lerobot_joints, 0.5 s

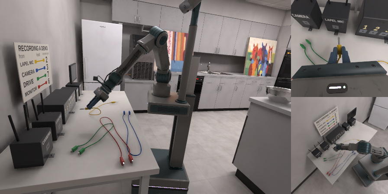R joints -75 41 -37 114 -33 -14 58, 516 405 140, 60 34 -72, 51 -86 1, 13. Torso joints 543. Base. Camera 212 1207 470, -2 -96 -29, -100 -1 8
{"j1.pos": -74.9, "j2.pos": 41.2, "j3.pos": -37.5, "j4.pos": 114.3, "j5.pos": -32.8, "j6.pos": -13.5, "j7.pos": 57.9, "grip.pos": 11, "t1.pos": 542.5, "forward.pos": 0.0, "left.pos": 0.0, "turn_left.pos": 0.0}

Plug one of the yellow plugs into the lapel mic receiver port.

{"j1.pos": -74.7, "j2.pos": 53.3, "j3.pos": -35.5, "j4.pos": 91.8, "j5.pos": -19.7, "j6.pos": 7.3, "j7.pos": 63.1, "grip.pos": 0, "t1.pos": 542.8, "forward.pos": 0.0, "left.pos": 0.0, "turn_left.pos": 0.0}
